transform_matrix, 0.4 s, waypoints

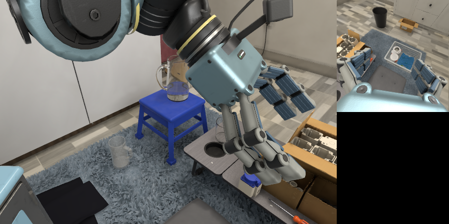R 746 181 691, 69 -31 -65, -47 -88 -8, 117. Camera 600 -46 893, -5 82 -57, 100 5 -2
matrix: 0.549 -0.466 0.694 0.746 -0.359 -0.881 -0.308 0.181 0.755 -0.080 -0.651 0.691; gripper: 0.117

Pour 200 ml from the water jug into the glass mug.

matrix: 0.573 -0.350 0.741 0.770 -0.274 -0.934 -0.229 0.289 0.772 -0.072 -0.631 0.678; gripper: 0.111
